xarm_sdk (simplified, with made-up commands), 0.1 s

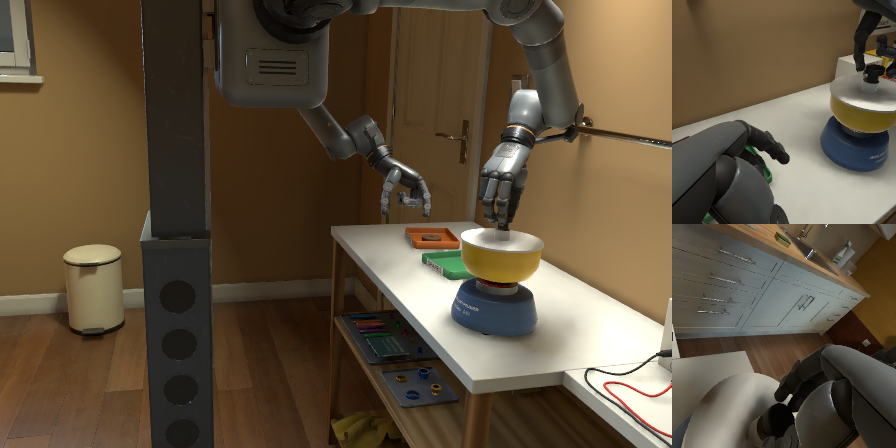R 495 -65 981, 0 1 -100, -80 -60 -1, 36, tips 17 20 123, 26 73 125, 6 73 124, -13 41 66. L 388 191 928, -15 -52 -84, -98 17 7, 53, tips 17 1 124, 28 -93 125, 6 -44 75, -13 -40 67. Base. Camera -82 -1092 1248, 23 94 -25, 97 -22 3
right.set_servo_cartesian([495.4, -64.8, 980.9, -179.6, 0.2, -53.5])
right.set_gripper_position(319)
right.move_thumb(16.8, 20.5, 123.3)
right.move_index(25.9, 73.3, 124.8)
right.move_middle(5.6, 72.8, 124.4)
right.move_ring(-13.2, 40.7, 66.4)
left.set_servo_cartesian([388.0, 190.9, 928.0, 175.1, -32.5, -97.4])
left.set_gripper_position(467)
left.move_thumb(17.0, 1.0, 123.7)
left.move_index(27.7, -92.5, 125.1)
left.move_middle(5.6, -44.0, 74.7)
left.move_ring(-13.1, -40.2, 66.6)
base.move(0.0, 0.0, 0.0)

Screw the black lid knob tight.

right.set_servo_cartesian([494.7, -63.6, 981.7, -179.8, 0.0, -28.7])
right.set_gripper_position(322)
right.move_thumb(16.8, 20.6, 123.3)
right.move_index(25.6, 73.3, 124.7)
right.move_middle(5.6, 73.3, 124.3)
right.move_ring(-13.4, 40.8, 65.9)
left.set_servo_cartesian([387.9, 190.5, 928.3, 175.2, -32.5, -97.4])
left.move_thumb(17.2, 0.9, 123.7)
left.move_index(28.2, -92.7, 125.1)
left.move_middle(5.6, -44.0, 74.1)
left.move_ring(-13.1, -40.2, 66.7)
